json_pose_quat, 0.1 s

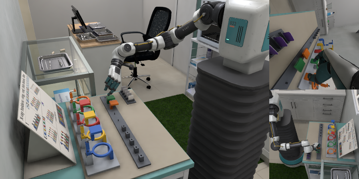R 476 -421 98, 62 -9 -78, 18 98 2, 29, tips 15 17 124, 15 77 126, 7 44 74, -10 40 66, -22 39 60. Base. Camera 916 563 686, -46 -75 -48, -85 53 -1
{"arm": {"position": [0.476, -0.421, 0.098], "rotation": [0.333, 0.087, 0.939, -0.020], "gripper": 0.029, "thumb": [0.015, 0.017, 0.124], "index": [0.015, 0.077, 0.126], "middle": [0.007, 0.044, 0.074], "ring": [-0.010, 0.040, 0.066], "little": [-0.022, 0.039, 0.060]}, "base": [0.000, 0.000, 0.000]}

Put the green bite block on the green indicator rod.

{"arm": {"position": [0.468, -0.428, 0.087], "rotation": [0.338, 0.087, 0.937, -0.021], "little": [-0.021, 0.039, 0.060]}}
